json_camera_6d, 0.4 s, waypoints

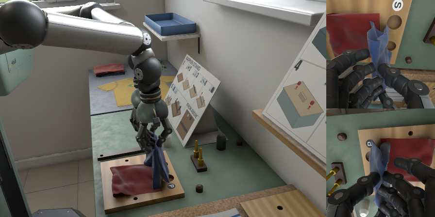R -22 105 903, 8 90 44, -97 18 -18, 0, tips 0 -10 145, 23 28 145, 0 8 148, -23 -1 146. L -43 72 978, 14 98 17, 97 -17 19, 1, tips 0 5 144, 23 -25 146, 0 -14 147, -23 -1 147. Base. Camera 662, -6 -90 -43
{"right": {"position": [-0.022, 0.105, 0.903], "rotation": [0.243, 0.407, -0.881, -0.967, 0.180, -0.183], "gripper": 0.000, "thumb": [0.000, -0.010, 0.145], "index": [0.023, 0.028, 0.145], "middle": [0.000, 0.008, 0.148], "ring": [-0.023, -0.001, 0.146]}, "left": {"position": [-0.043, 0.072, 0.978], "rotation": [-0.214, -0.140, 0.967, 0.967, -0.172, 0.189], "gripper": 0.001, "thumb": [0.000, 0.005, 0.144], "index": [0.023, -0.025, 0.146], "middle": [0.000, -0.014, 0.147], "ring": [-0.023, -0.001, 0.147]}, "base": [0.000, 0.000, 0.000]}

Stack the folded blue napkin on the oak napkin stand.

{"right": {"position": [-0.104, 0.193, 0.920], "rotation": [0.238, 0.398, -0.886, -0.948, 0.293, -0.122], "gripper": 0.000, "thumb": [0.000, 0.001, 0.139], "index": [0.023, 0.027, 0.145], "middle": [0.000, -0.002, 0.144], "ring": [-0.023, -0.005, 0.144]}, "left": {"position": [-0.126, 0.159, 0.997], "rotation": [-0.199, -0.158, 0.967, 0.945, -0.292, 0.147], "gripper": 0.000, "thumb": [0.000, -0.005, 0.140], "index": [0.023, -0.025, 0.146], "middle": [0.000, -0.005, 0.144], "ring": [-0.023, 0.006, 0.144]}, "base": [0.000, 0.000, 0.000]}
